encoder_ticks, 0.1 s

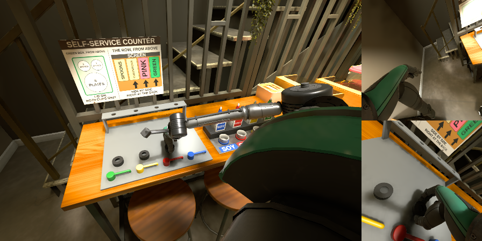R joints 55 80 -78 118 34 -65 86, 436 -367 33, 0 0 -100, 86 -52 0, 35, tips 15 22 124, 24 71 125, 7 72 126, -10 40 62, -21 39 56. L joints 23 117 24 100 117 -92 19, 326 375 537, 0 0 -100, -100 0 0, 96, tips 15 12 123, 21 -106 124, 4 -106 125, -13 -107 122, -28 -104 102. Torso joints 401. Base. Head -45 36. Camera 67 -62 526, 57 -57 -59, -71 -71 1
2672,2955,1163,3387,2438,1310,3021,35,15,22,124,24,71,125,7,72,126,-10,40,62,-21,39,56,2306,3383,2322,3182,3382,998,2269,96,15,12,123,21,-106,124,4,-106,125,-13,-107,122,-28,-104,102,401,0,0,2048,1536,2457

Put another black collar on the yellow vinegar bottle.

2671,3049,1172,3426,2478,1370,2967,20,16,36,121,23,63,123,6,63,123,-10,40,60,-20,39,55,2308,3383,2322,3183,3382,997,2270,96,15,12,123,21,-106,124,4,-106,125,-13,-107,122,-28,-104,102,401,0,0,2048,1537,2457
